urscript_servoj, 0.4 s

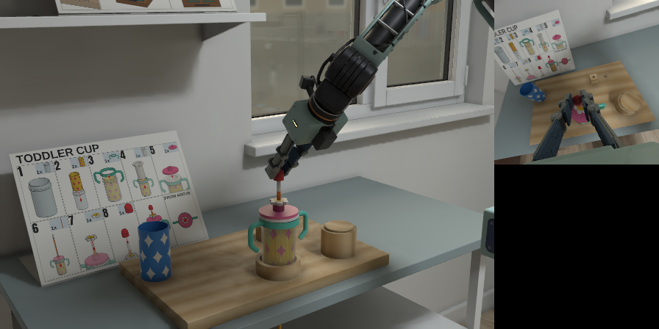R joints 11 43 72 125 -101 67 -61, 480 282 1057, 68 0 -73, 0 -100 0, 21. Torso joints 419. Camera -408 983 1362, 79 -55 -25, -58 -82 -2
servoj([0.1866, 0.7423, 1.2634, 2.1816, -1.7583, 1.1662, -1.0690])
rq_move(217)
set_torso([0.419])

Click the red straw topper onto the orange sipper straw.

servoj([0.1702, 0.7600, 1.2361, 2.1884, -1.7873, 1.1645, -1.0439])
rq_move(230)
